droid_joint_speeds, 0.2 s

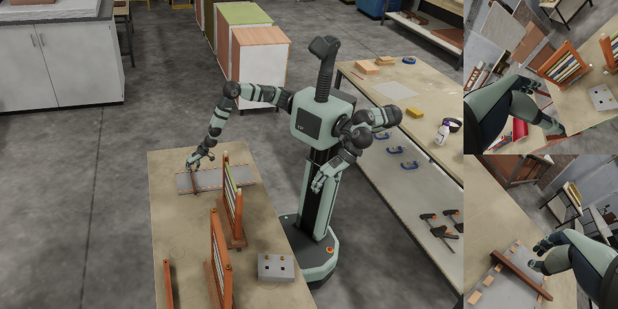R joints 115 24 -3 94 11 20 7, 539 -405 143, 2 0 -100, 84 -54 2, 16, tips 13 25 105, 20 53 106, 6 54 106, -8 34 56. L joints 158 39 29 67 56 -48 -78, 539 381 576, 0 0 -100, -94 33 1, 81, tips 13 10 103, 18 -89 104, 3 -89 105, -11 -90 102. Torso joints 809. Base. Camera 1425 856 1422, -54 -58 -61, -74 67 2

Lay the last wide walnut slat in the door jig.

[-0.42, 0.33, -0.25, -0.26, -0.60, 0.22, -0.44, 0.80, 0.000, 0.000, 0.000, 0.000, 0.000, 0.000, 0.000, 0.000, 0.000, 0.000, 0.000, 0.000, 0.00, 0.00, 0.00, 0.00, 0.00, 0.00, 0.00, 0.00, 0.000, 0.000, 0.000, 0.000, 0.000, 0.000, 0.000, 0.000, 0.000, 0.000, 0.000, 0.000, 0.000, 0.000, 0.000, 0.00]
